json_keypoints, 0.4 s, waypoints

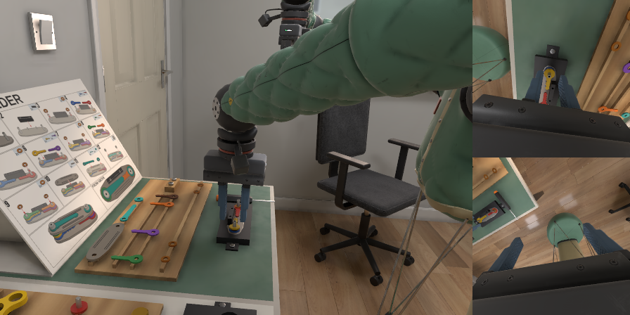R 537 84 1114, 0 0 -100, 0 -100 0, 110. L 555 433 873, 0 0 -100, 98 19 0, 29. Base. Camera 359 993 1190, 31 -89 -32, -94 -34 4
{"right": {"points": [536.9, 84.1, 1234.4, 536.7, 148.8, 1114.3, 536.7, 18.8, 1114.6]}, "left": {"points": [554.4, 433.5, 993.4, 578.5, 437.7, 873.4, 530.7, 428.3, 873.4]}, "base": [0.0, 0.0, 0.000]}

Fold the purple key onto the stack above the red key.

{"right": {"points": [536.6, 84.2, 1234.5, 536.5, 149.0, 1114.4, 536.4, 19.0, 1114.6]}, "left": {"points": [607.8, 460.5, 1003.2, 630.5, 451.2, 883.2, 585.4, 469.6, 883.2]}, "base": [0.3, -0.2, 0.000]}
